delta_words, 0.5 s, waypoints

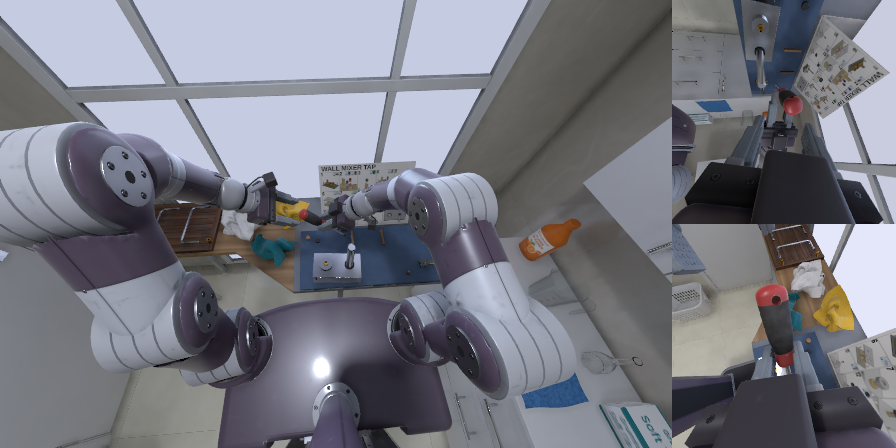R -42 604 389, -68 72 11, 7 -10 99, 27. L -119 505 360, 64 72 25, -9 -25 96, 54. Base. Camera 932, 0 84 54, 100 0 0

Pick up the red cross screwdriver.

R right 6 up 18 near 4 tipaway 10 ccw 9 tipleft 2 close 11 L right 0 tipaway 0 B500500500
